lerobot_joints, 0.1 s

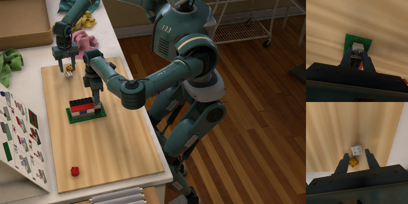R joints 97 36 -109 87 -83 76 -52, 516 -191 867, 0 0 -100, 98 19 0, 47. L joints 88 28 -94 104 -93 87 80, 427 76 883, 0 1 -100, -7 100 1, 31. Torso joints 348. Base. Camera 584 1429 2035, -22 -72 -66, -96 27 3
{"right_j1.pos": 96.8, "right_j2.pos": 36.1, "right_j3.pos": -109.1, "right_j4.pos": 86.7, "right_j5.pos": -83.4, "right_j6.pos": 75.6, "right_j7.pos": -52.4, "right_grip.pos": 42, "left_j1.pos": 88.1, "left_j2.pos": 28.3, "left_j3.pos": -93.5, "left_j4.pos": 103.7, "left_j5.pos": -93.1, "left_j6.pos": 86.5, "left_j7.pos": 79.5, "left_grip.pos": 28, "t1.pos": 348.1, "forward.pos": 0.0, "left.pos": 0.0, "turn_left.pos": 0.0}

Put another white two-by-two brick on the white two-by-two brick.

{"right_j1.pos": 96.8, "right_j2.pos": 36.0, "right_j3.pos": -109.0, "right_j4.pos": 86.5, "right_j5.pos": -83.4, "right_j6.pos": 75.7, "right_j7.pos": -52.4, "right_grip.pos": 42, "left_j1.pos": 87.8, "left_j2.pos": 28.5, "left_j3.pos": -93.7, "left_j4.pos": 103.2, "left_j5.pos": -93.2, "left_j6.pos": 86.2, "left_j7.pos": 78.8, "left_grip.pos": 15, "t1.pos": 347.8, "forward.pos": 0.0, "left.pos": 0.0, "turn_left.pos": 0.0}
